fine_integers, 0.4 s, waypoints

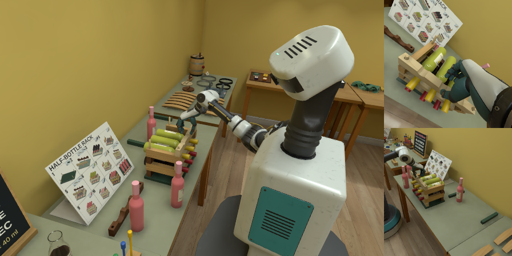R 511 -531 254, -2 1 -100, 95 31 -1, 34, tips 15 22 124, 21 71 126, 4 71 125, -13 71 122, -28 73 109. Base. Camera 4 480 902, 37 -79 -48, -88 -46 7
51138,-53051,25352,-18400,-25251,70,3379,1512,2232,12410,2112,7107,12559,388,7114,12488,-1257,7142,12160,-2801,7284,10886,0,0,0

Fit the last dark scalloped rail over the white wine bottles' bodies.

53333,-45013,26416,-17546,-25267,-1149,3392,1514,2245,12410,2111,7127,12559,393,7142,12501,-1252,7173,12157,-2701,7384,10886,2,-3,0
